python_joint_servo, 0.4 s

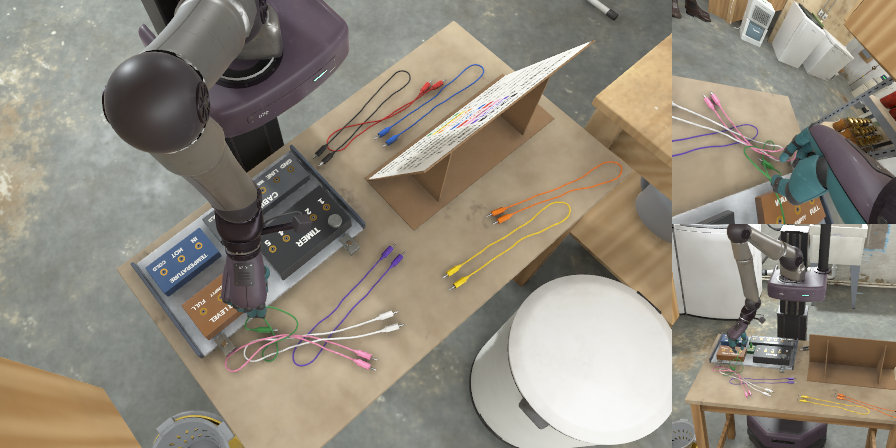R joints 41 58 1 132 1 -44 -1, 334 -211 101, -3 2 -100, 76 -65 -4, 10, tips 15 29 124, 16 65 125, 6 43 74, -10 40 66, -21 39 60. Torso joints 867. Base. Camera 677 -249 1149, -33 21 -92, 63 77 -5
arm.servo_j([0.710, 1.004, 0.012, 2.298, 0.019, -0.770, -0.016])
arm.gripper.move(0.010)
arm.move_thumb(0.015, 0.029, 0.124)
arm.move_index(0.016, 0.065, 0.125)
arm.move_middle(0.006, 0.043, 0.074)
arm.move_ring(-0.010, 0.040, 0.066)
arm.move_little(-0.021, 0.039, 0.060)
torso.move(0.867)
base.move(0.000, 0.000, 0.000)

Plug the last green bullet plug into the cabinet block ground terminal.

arm.servo_j([0.747, 1.052, 0.000, 2.295, -0.101, -0.844, -0.038])
arm.move_index(0.015, 0.065, 0.125)
arm.move_ring(-0.010, 0.040, 0.065)
